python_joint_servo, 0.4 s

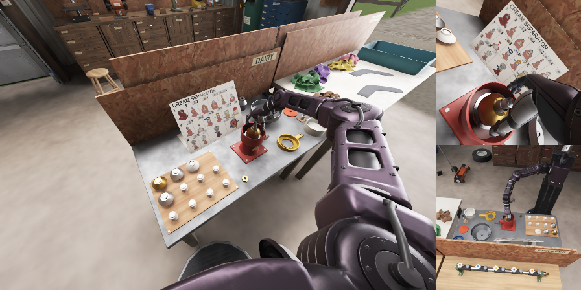R joints 87 55 -109 58 121 -43 -40, 583 -370 183, -7 -5 -100, 86 50 -9, 76, tips 13 -5 104, 20 84 105, 5 84 105, -9 34 55, -18 33 50. Torso joints 694. Base. Head -18 50. Camera 124 -27 681, 61 -20 -77, -31 -95 0
arm.servo_j([1.512, 0.956, -1.910, 1.015, 2.120, -0.752, -0.705])
arm.gripper.move(0.076)
arm.move_thumb(0.013, -0.005, 0.104)
arm.move_index(0.020, 0.084, 0.105)
arm.move_middle(0.005, 0.084, 0.105)
arm.move_ring(-0.009, 0.034, 0.055)
arm.move_little(-0.018, 0.033, 0.050)
torso.move(0.694)
base.move(0.000, 0.000, 0.000)
head.move(-0.313, 0.873)

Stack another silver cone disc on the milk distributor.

arm.servo_j([1.623, 0.986, -1.951, 1.114, 2.060, -0.788, -0.596])
arm.gripper.move(0.080)
arm.move_thumb(0.013, -0.008, 0.104)
arm.move_index(0.020, 0.087, 0.105)
arm.move_middle(0.005, 0.087, 0.105)
torso.move(0.697)
